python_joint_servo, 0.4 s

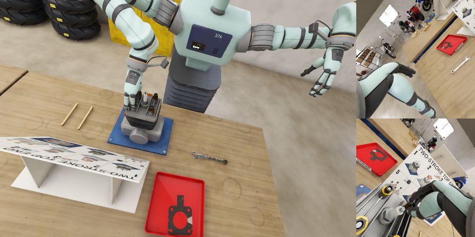R joints 120 78 -107 120 -129 73 -118, 517 -231 228, -3 0 -100, 99 -15 -3, 12, tips 12 27 105, 20 51 105, 5 52 105. L joints 137 112 -90 127 -111 100 -167, 391 329 397, 0 0 -100, -100 0 0, 81, tips 13 10 103, 18 -89 104, 3 -90 105. Torso joints 212. Base. Camera 871 -115 665, -60 8 -79, -14 97 20
right.servo_j([2.089, 1.368, -1.867, 2.095, -2.259, 1.267, -2.066])
right.gripper.move(0.012)
right.move_thumb(0.012, 0.027, 0.105)
right.move_index(0.020, 0.051, 0.105)
right.move_middle(0.005, 0.052, 0.105)
left.servo_j([2.383, 1.957, -1.569, 2.218, -1.941, 1.742, -2.908])
left.gripper.move(0.081)
left.move_thumb(0.013, 0.010, 0.103)
left.move_index(0.018, -0.089, 0.104)
left.move_middle(0.003, -0.090, 0.105)
torso.move(0.212)
base.move(0.000, 0.000, 0.000)

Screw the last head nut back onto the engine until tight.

right.servo_j([2.099, 1.328, -1.871, 2.080, -2.284, 1.371, -1.952])
right.gripper.move(0.000)
right.move_thumb(0.013, 0.034, 0.103)
right.move_index(0.020, 0.046, 0.105)
right.move_middle(0.005, 0.049, 0.104)
